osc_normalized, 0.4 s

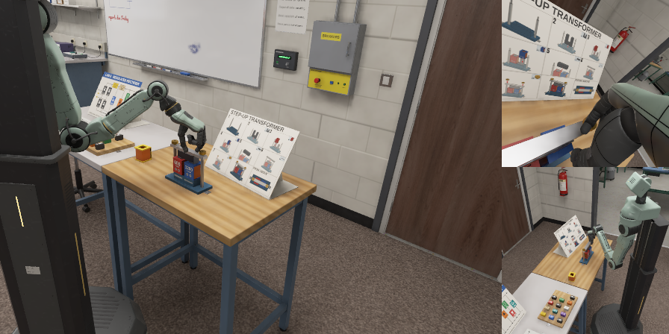R 178 -486 1058, 0 -1 -100, -1 -100 1, 16, tips 19 27 149, 22 72 147, 8 53 89, -14 48 79. Base. Camera -1127 -687 1569, 92 -2 -40, 1 -100 7

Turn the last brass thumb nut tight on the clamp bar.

[0.000, -0.120, 0.003, 0.000, 0.000, 0.000, 0.62, 0.000, 0.000, 0.000, -0.002, 0.029, 0.008, 0.000, 0.000, 0.000, 0.000, 0.000, 0.000, 0.002, 0.000, 0.002]
